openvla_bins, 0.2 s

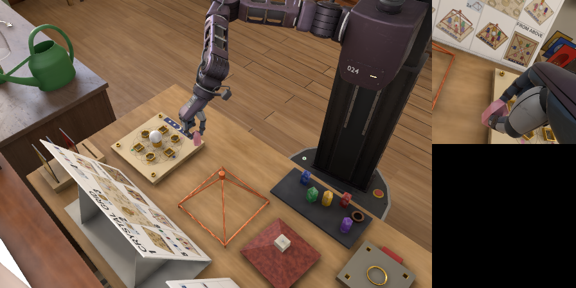R -61 -29 1057, 14 79 59, -91 34 -24, 9, tips 13 23 104, 13 52 105, 6 37 53, -8 34 48, -18 34 44. Base. Camera 881, -5 -67 -75

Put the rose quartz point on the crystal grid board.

100 110 148 130 139 139 0 128 128 128 128 128 128 128 128 128 128 128 128 128 128 128 128 128 128
